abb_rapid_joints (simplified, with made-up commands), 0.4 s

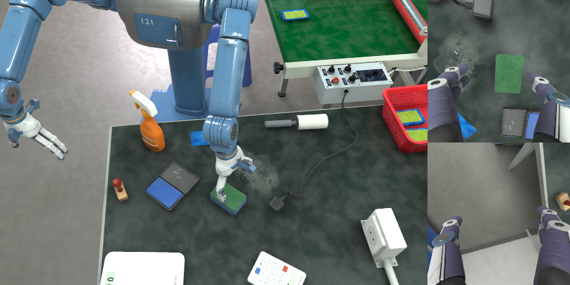R joints 132 0 63 0 -68 -90, 659 -225 902, 0 0 -100, 0 100 0, 126, tips 0 -75 146, 12 74 147, -12 74 147. L joints 135 11 83 154 48 -17, 614 349 832, 5 21 -98, 90 -43 -4, 104, tips 0 61 146, 12 -60 147, -12 -60 147. Torso joints 580. Camera 1135 399 1776, -56 -12 -82, -21 98 0
T_ROB_R: MoveAbsJ [131.8,0.0,62.8,0.0,-68.2,-90.0], v10, fine, tool0;
T_ROB_R: g_MoveTo 126.1;
T_ROB_R: Set_thumb [0.0,-74.9,145.6];
T_ROB_R: Set_index [11.5,73.6,146.7];
T_ROB_R: Set_middle [-11.5,73.6,146.7];
T_ROB_L: MoveAbsJ [135.3,11.1,83.5,153.9,48.4,-16.7], v10, fine, tool0;
T_ROB_L: g_MoveTo 104.2;
T_ROB_L: Set_thumb [0.0,61.3,145.8];
T_ROB_L: Set_index [11.5,-60.0,147.1];
T_ROB_L: Set_middle [-11.5,-60.0,147.1];
Set_torso [580.0];

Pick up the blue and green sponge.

T_ROB_R: MoveAbsJ [132.1,0.0,62.2,0.0,-69.0,-90.0], v30, fine, tool0;
T_ROB_L: MoveAbsJ [136.0,11.1,83.5,154.1,49.0,-17.0], v30, fine, tool0;
T_ROB_L: g_MoveTo 104.7;
T_ROB_L: Set_thumb [0.0,61.4,145.8];
T_ROB_L: Set_index [11.5,-60.4,147.1];
T_ROB_L: Set_middle [-11.5,-60.4,147.1];
Set_torso [564.6];
